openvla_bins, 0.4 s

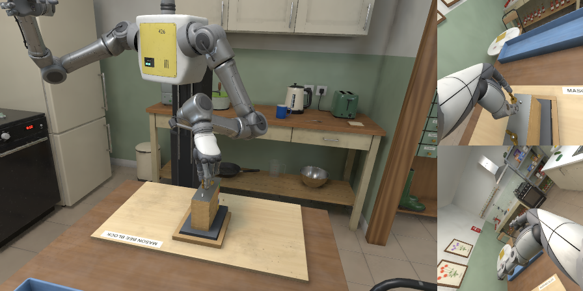R -568 -444 825, 80 27 -54, -60 42 -68, 104, tips 9 -10 133, 25 112 135, 7 113 135, -11 113 131. L -45 110 824, -4 94 35, -39 -34 85, 18, tips 15 -27 134, 16 -74 135, 7 -49 68, -11 -46 60. Camera 1370, 4 -94 -35

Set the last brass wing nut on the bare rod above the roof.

128 128 128 128 128 128 255 128 128 128 128 128 128 128 128 128 128 128 128 126 131 128 129 119 125 6 127 128 128 128 128 128 128 128 128 128 128 128
